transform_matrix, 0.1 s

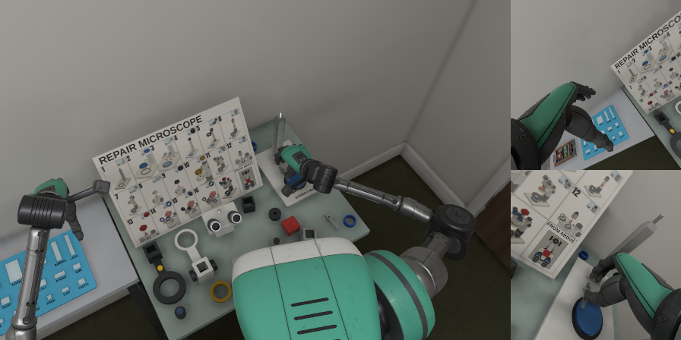R 581 -282 51, 34 1 -94, 94 2 34, 27, tips 17 21 127, 24 63 126, 6 64 125, -10 40 66, -22 39 59. L 539 296 342, 0 0 -100, -100 0 0, 96, tips 15 12 123, 21 -106 124, 4 -106 125, -13 -107 122, -28 -104 102. Base. Camera -44 184 1229, 47 -27 -84, -48 -88 2
right matrix: -0.021 0.940 0.341 0.581 1.000 0.019 0.009 -0.282 0.002 0.341 -0.940 0.051; gripper: 0.027; thumb: 0.017 0.021 0.127; index: 0.024 0.063 0.126; middle: 0.006 0.064 0.125; ring: -0.010 0.040 0.066; little: -0.022 0.039 0.059
left matrix: 0.000 -1.000 0.001 0.539 -1.000 0.000 -0.001 0.296 0.001 -0.001 -1.000 0.342; gripper: 0.096; thumb: 0.015 0.012 0.123; index: 0.021 -0.106 0.124; middle: 0.004 -0.106 0.125; ring: -0.013 -0.107 0.122; little: -0.028 -0.104 0.102
base: 0.000 0.000 0.000

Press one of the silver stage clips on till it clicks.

right matrix: 0.005 0.934 0.356 0.583 1.000 -0.003 -0.006 -0.284 -0.004 0.357 -0.934 0.050; gripper: 0.021; thumb: 0.013 0.028 0.125
left matrix: 0.000 -1.000 0.000 0.540 -1.000 0.000 -0.001 0.296 0.001 0.000 -1.000 0.341
